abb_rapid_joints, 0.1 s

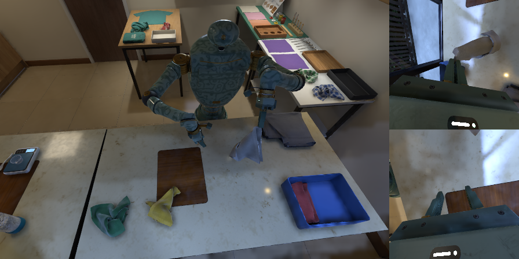R joints 88 42 -73 94 124 -97 -14, 547 -148 155, -1 39 -92, 100 6 1, 52. L joints 107 25 -65 92 103 -114 -3, 631 96 378, 61 -13 -78, -77 16 -62, 4. Torso joints 240. Base. Camera 1099 -236 981, -61 5 -79, 8 100 -1
T_ROB_R: MoveAbsJ [88.1,41.7,-73.3,93.8,124.4,-96.7,-14.4], vmax, fine, tool0;
T_ROB_R: g_MoveTo 51.9;
T_ROB_L: MoveAbsJ [107.4,25.3,-64.5,92.1,102.5,-114.5,-3.3], vmax, fine, tool0;
T_ROB_L: g_MoveTo 3.6;
Set_torso [239.7];
Set_base [0.0,0.0,0.0];

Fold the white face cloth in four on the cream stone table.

T_ROB_R: MoveAbsJ [83.3,45.7,-68.7,95.0,127.1,-91.4,-20.8], vmax, fine, tool0;
T_ROB_L: MoveAbsJ [111.1,23.5,-67.9,94.4,106.8,-117.9,6.4], vmax, fine, tool0;
T_ROB_L: g_MoveTo 1.7;
Set_base [0.1,-0.1,0.0];
